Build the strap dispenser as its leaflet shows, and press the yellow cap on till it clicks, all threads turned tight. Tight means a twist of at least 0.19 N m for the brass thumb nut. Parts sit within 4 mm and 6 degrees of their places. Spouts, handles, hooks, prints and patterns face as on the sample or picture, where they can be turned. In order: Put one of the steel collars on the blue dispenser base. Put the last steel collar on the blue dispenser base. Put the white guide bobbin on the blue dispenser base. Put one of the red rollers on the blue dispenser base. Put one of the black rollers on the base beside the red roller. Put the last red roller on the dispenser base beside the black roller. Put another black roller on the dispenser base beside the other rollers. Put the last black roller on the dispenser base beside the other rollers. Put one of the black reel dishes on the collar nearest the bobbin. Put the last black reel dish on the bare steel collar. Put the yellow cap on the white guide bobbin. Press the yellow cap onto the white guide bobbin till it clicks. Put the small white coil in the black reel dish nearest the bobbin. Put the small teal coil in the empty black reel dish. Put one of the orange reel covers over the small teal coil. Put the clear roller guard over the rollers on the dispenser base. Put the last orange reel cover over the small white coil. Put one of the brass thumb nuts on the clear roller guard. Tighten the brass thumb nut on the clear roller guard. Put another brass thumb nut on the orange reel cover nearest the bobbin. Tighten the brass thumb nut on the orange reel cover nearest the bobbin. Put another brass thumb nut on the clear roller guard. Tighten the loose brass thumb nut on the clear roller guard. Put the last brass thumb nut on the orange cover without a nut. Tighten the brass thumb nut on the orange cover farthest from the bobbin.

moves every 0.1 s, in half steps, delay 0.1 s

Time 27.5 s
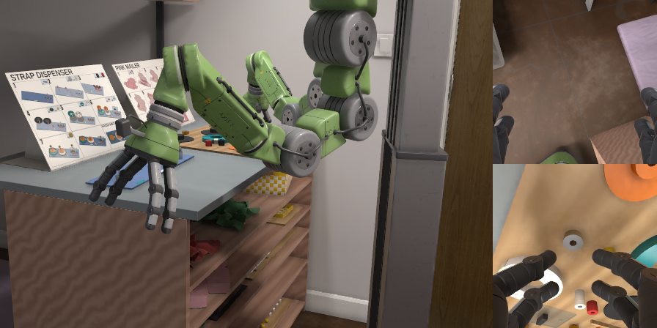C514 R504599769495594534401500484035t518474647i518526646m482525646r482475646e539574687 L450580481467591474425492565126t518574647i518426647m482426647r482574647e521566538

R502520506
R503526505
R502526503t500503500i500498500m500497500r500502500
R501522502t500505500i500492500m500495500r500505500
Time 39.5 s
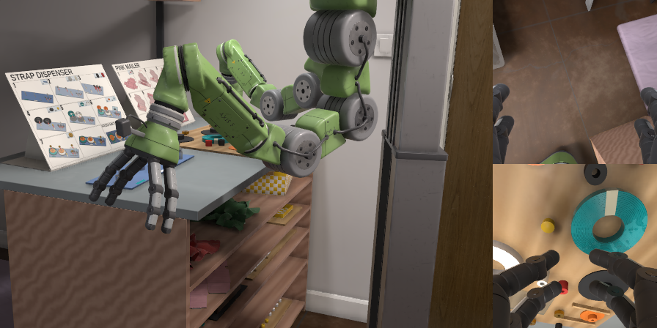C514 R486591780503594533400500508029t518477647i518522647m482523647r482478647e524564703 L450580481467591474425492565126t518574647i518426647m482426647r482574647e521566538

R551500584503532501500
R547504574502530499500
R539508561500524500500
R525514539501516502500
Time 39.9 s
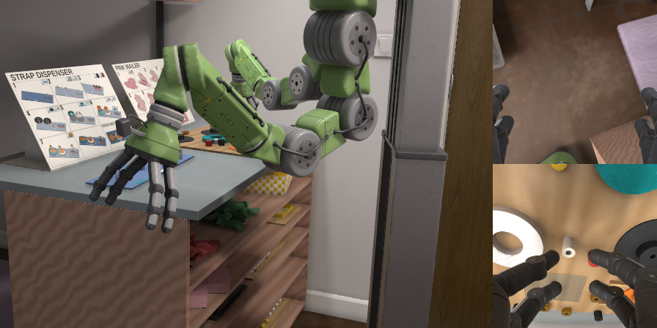C514 R497592797511594532405501531029t518477647i518522647m482523647r482478647e525557714 L451580481467591474425492565126t518574647i518426647m482426647r482574647e521566538

R510520515
R503518501
hold
hold
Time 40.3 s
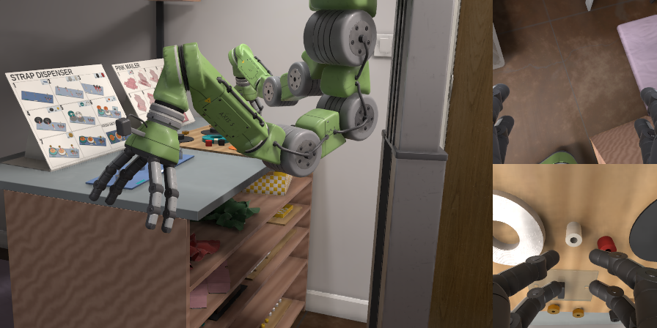C514 R499596801512594531407500536029t518477647i518522647m482523647r482478647e525558715 L450580481467591473425492565126t518574647i518426647m482426647r482574647e521566538

hold
R501498497
hold
hold
R500496496
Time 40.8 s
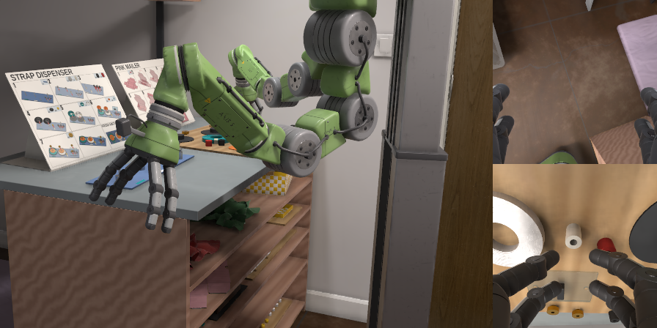C514 R499596801512594532407500536029t518477647i518522647m482523647r482478647e525558715 L450580481467591473425492565126t518574647i518426647m482426647r482574647e521566538

hold
R502498496
hold
hold
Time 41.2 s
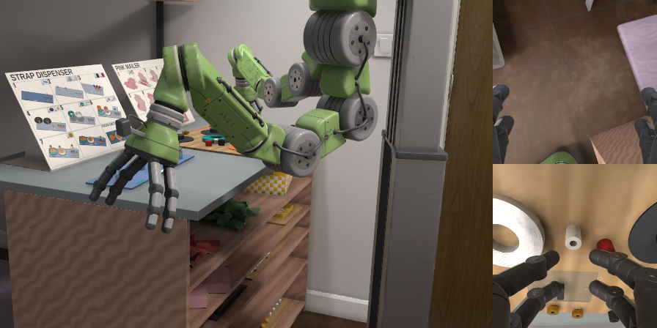C514 R499596800512594532407500536029t518477647i518522647m482523647r482478647e525558714 L450580481467591474425492565126t518574647i518426647m482426647r482574647e521566538

R502508499
R502520499
R503528498
R502528496t500503500i500497500m500497500r500503500
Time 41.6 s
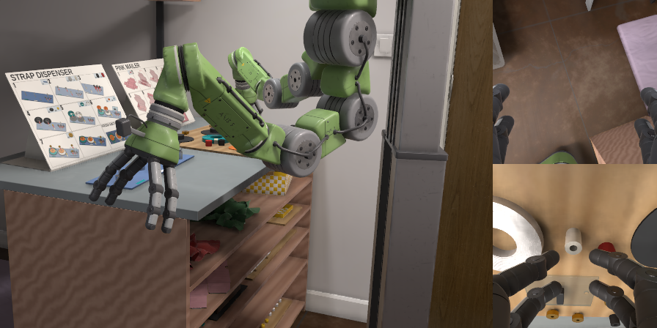C514 R499600800512594532407500536029t518477647i518522647m482523647r482478647e526560714 L450580481467591474425492565126t518574647i518426647m482426647r482574647e521566538

R501524497t500505500i500494500m500495500r500505500
R502516499m500495500r500505500
R503508498t500505500i500495500m500495500r500505500
Rt500502500i500496499m500496499r500504499
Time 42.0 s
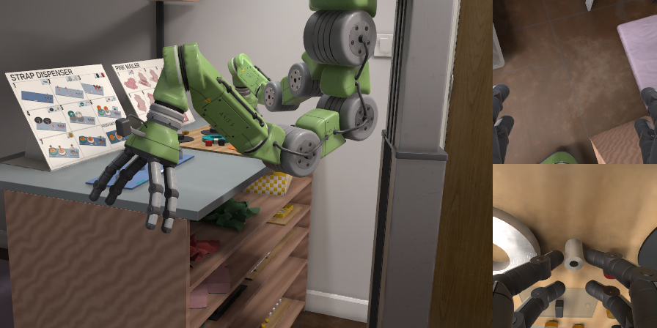C514 R499604800512594532407500536018t518483646i518517647m482518647r482483647e526561713 L450580481467591473425492565126t518574647i518426647m482426647r482574647e521566538

Rt500507498i500489496m500489496r500511496
Rt500513494i500481491m500482492r500518492
Rt500516493i500478490m500480491r500520491
Rm500487494r500513494
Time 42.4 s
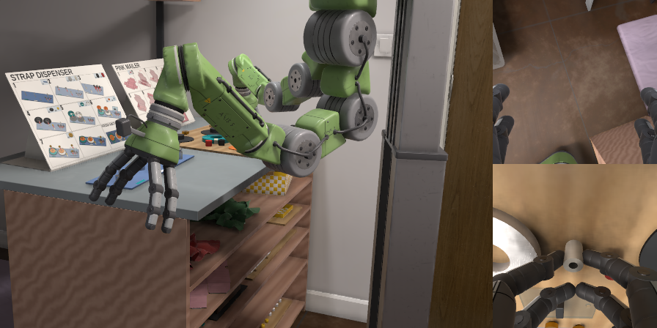C514 R499604800512594532407500536012t518486646i518514646m482506642r482494642e526562713 L450580481467591474425492565126t518574647i518426647m482426647r482574647e521566538

Rt500515494i500478491m500488495r500512495
hold
Ri500478490r500512494
hold
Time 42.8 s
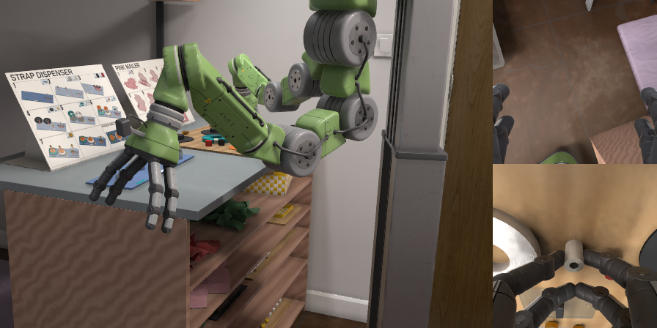C514 R499604800512594532407500536012t519486646i518514646m482506643r482495643e526562713 L450580481467591474425492565126t518574647i518426647m482426647r482574647e521566538

R502496499
R501480497
R497462492502498499500
R488450470500490500500
R475446445500480500500
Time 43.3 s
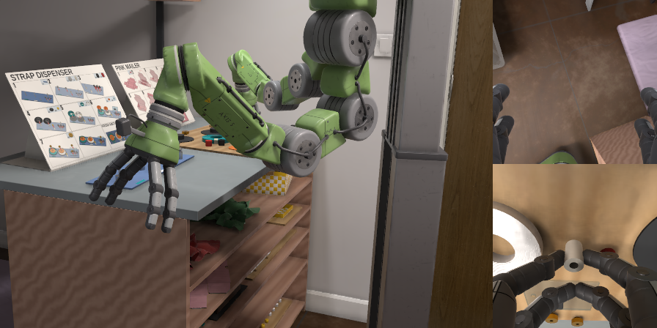C514 R498598798511594533405500532012t519486646i518514646m482506643r482495643e525561712 L450580482467591473425492565126t518574647i518426647m482426647r482574647e521566538

R463464424500472500500
R458484411500466500500
R454494406499464498500
R453498404499464498500
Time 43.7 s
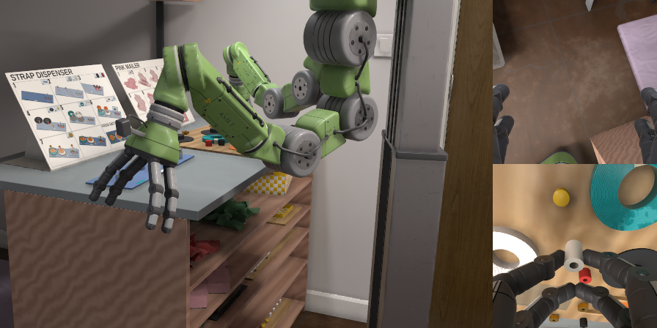C514 R488592780503594535400500509012t519486646i518513646m482506643r482495643e525567701 L450580481467591473425492565126t518574647i518426647m482426647r482574647e521566538

R453498404498464501500
R454498406498464501500
R453498404497464499500
R453498404499462498500
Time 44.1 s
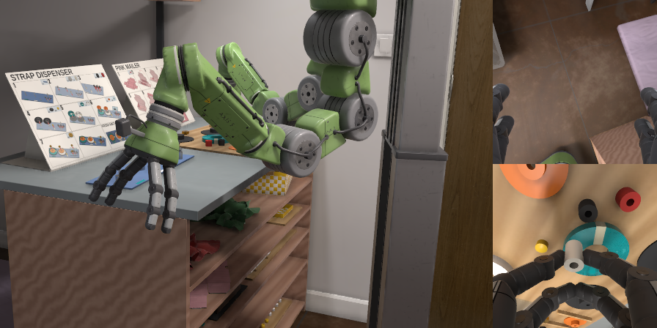C514 R477592760494594534402500482012t519486646i518513646m482506643r482495643e526572689 L450580481467591473425492565126t518574647i518426647m482426647r482574647e521566538

R453496404500462500500
R455496403498464501500
R456498405497464499500
R454498406497464499500
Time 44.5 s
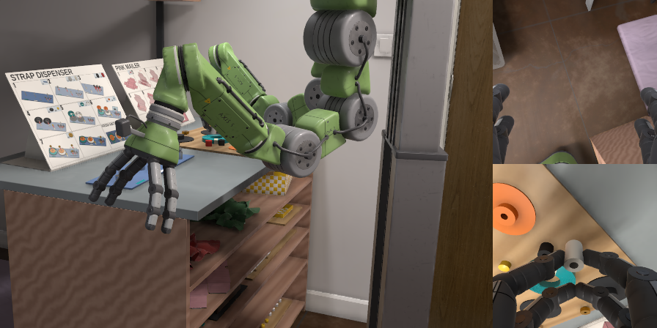C514 R466591739485594531410500456012t519486646i518514646m482506643r482495643e526574679 L450580481467591474425492565126t518574647i518426647m482426647r482574647e521566538

R454498406498464501500
R456498405498464501500
R457496406500464500500
R455496408500466500500
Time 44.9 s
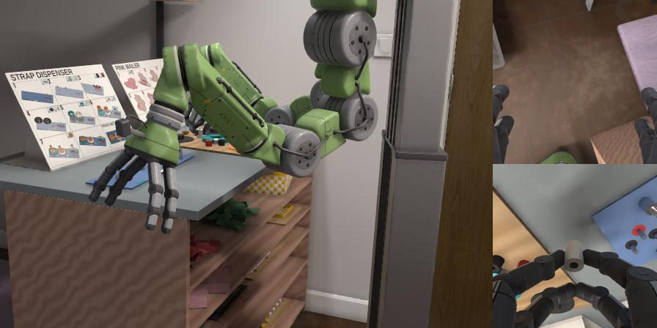C514 R455591718477594526426501433012t519486646i518513646m482506643r482495643e526575672 L450580481467591474425492565126t518574647i518426647m482426647r482574647e521566538

R455496408498466501500
R457498406498464501500
R457498406498464501500
R458496408497464499500
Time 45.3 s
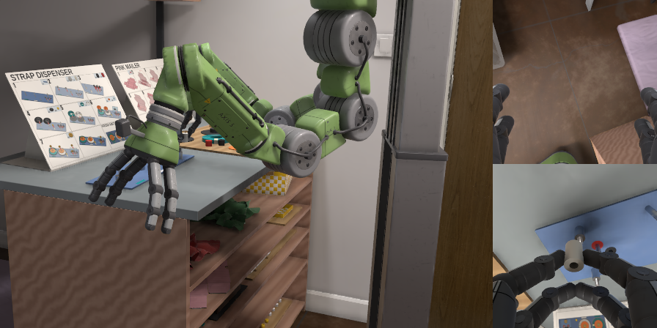C514 R444591697471594519446501416012t519486646i518514646m482506643r482495643e524575666 L450580481467591474425492565126t518574647i518426647m482426647r482574647e521566538

R463496417497468499500
R467498426498472501500
R475506442498478501500
R484510463498484501500
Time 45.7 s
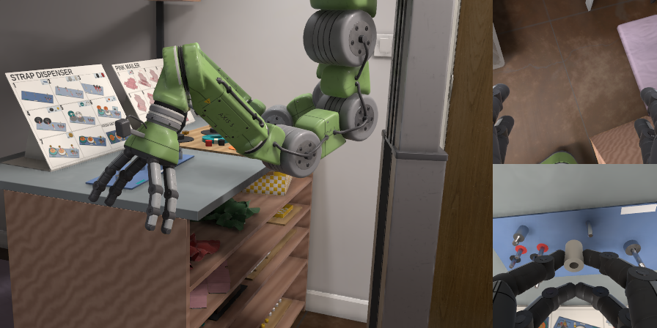C514 R436591680468594512465500406012t519486646i518514646m482506643r482495643e520574662 L450580481467591474425492565126t518574647i518426647m482426647r482574647e521566538

R493516481
R500520496
Re515494498
R504504502e509492499
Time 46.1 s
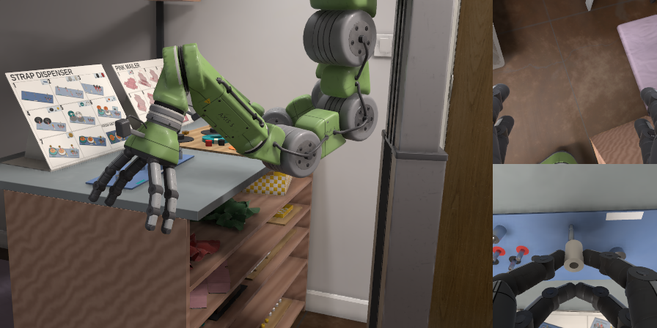C514 R435594678468594510468500405012t519486646i518514646m482506643r482495643e521575661 L450580481467591474425492565126t518574647i518426647m482426647r482574647e521566538

Re504494500
hold
hold
R502502503
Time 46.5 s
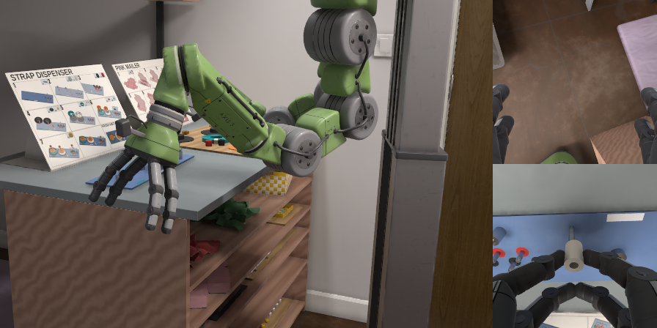C514 R435595678468594510468500405012t519486646i518514646m482506643r482495643e521575661 L450580481467591474425492565126t518574647i518426647m482426647r482574647e521566538

R503504505
R502504503
R503504501
R503506501
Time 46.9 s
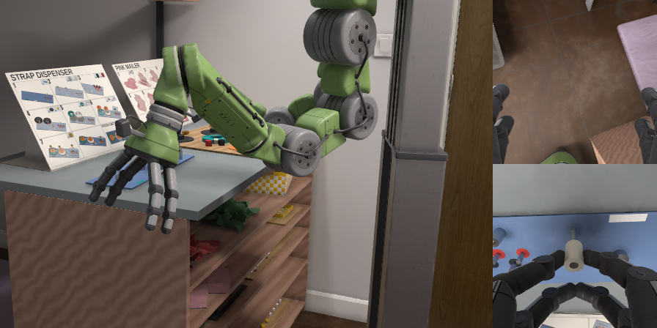C514 R435596678468594510468500405012t519486646i518514646m482506643r482495643e522575661 L450580481467591474425492565126t518574647i518426647m482426647r482574647e521566538

R503510501
R501510502
R501510502
R503510501
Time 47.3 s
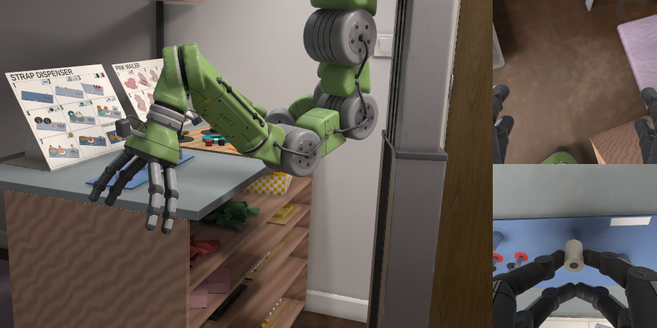C514 R435598678468594510468500405012t519486646i518513646m482506643r482495643e522576661 L450580481467591474425492565126t518574647i518426647m482426647r482574647e521566538

R503510501
R503508501
R503510501
R503510501
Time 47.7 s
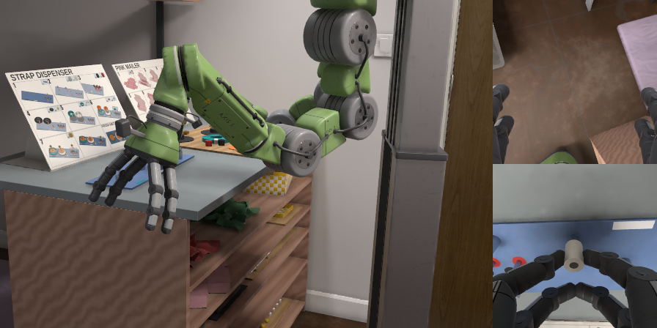C514 R435601678468594510468500405012t519486646i518514646m482506643r482495643e523577661 L450580481467591474425492565126t518574647i518426647m482426647r482574647e521566538

R501510502
R501510502
R503510501
R503510501
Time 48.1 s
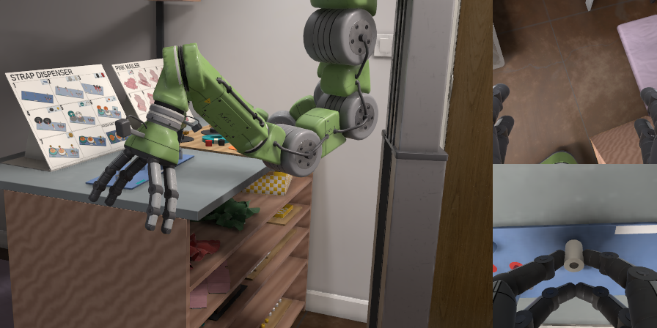C514 R435603678468594510468500405012t519486646i518514646m482506643r482495643e524578661 L450580481467591474425492565126t518574647i518426647m482426647r482574647e521566538

R503510501t500511495i500483493m500491495r500509495
R501506502t500504499i500494498m500497499r500503499
Rt500499500i500501500m500501500r500499500
Rt500499500i500501500m500501500r500499500
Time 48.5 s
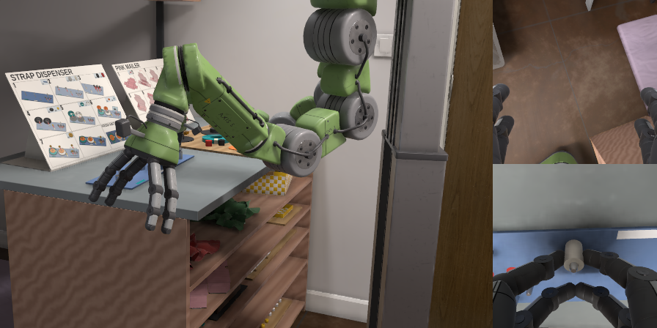C514 R435605678468594510468500405015t519484646i518515647m482507643r482493643e524579661 L450580481467591474425492565126t518574647i518426647m482426647r482574647e521566538

R503500501t500498500i500501500m500502500r500498500
Rt500498500i500502500m500502500r500498500
Rt500494500i500506500m500508501r500492501
Rt500494500i500507500m500511502r500489502
Rt500497500i500505500m500511502r500489502
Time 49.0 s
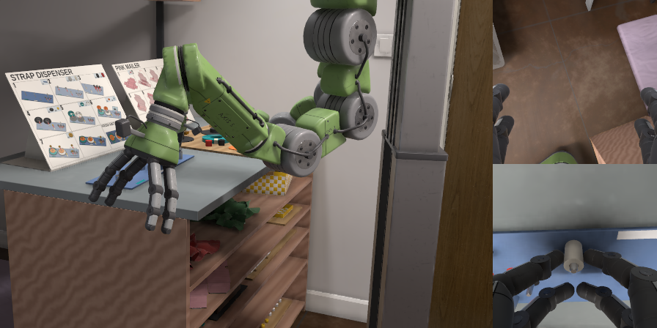C514 R435605678468594510468500405023t519480646i518519647m482512644r482488644e525579661 L450580481467591474425492565126t518574647i518426647m482426647r482574647e521566538

Rt500499500m500508502r500492502
hold
R502498503r500497501
hold
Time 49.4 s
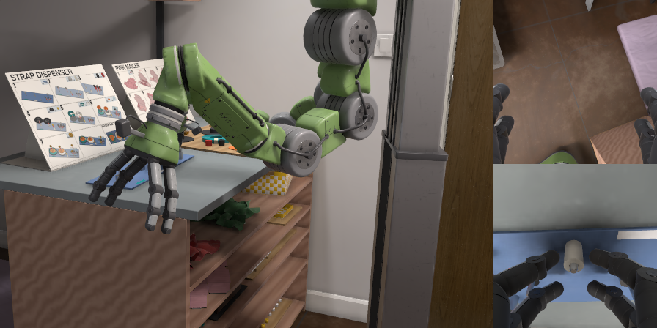C514 R435605678468594510468500405029t519478646i518522647m482521646r482479646e525579661 L450580481467591474425492565126t518574647i518426647m482426647r482574647e521566538

R502500503m500501500
hold
hold
hold
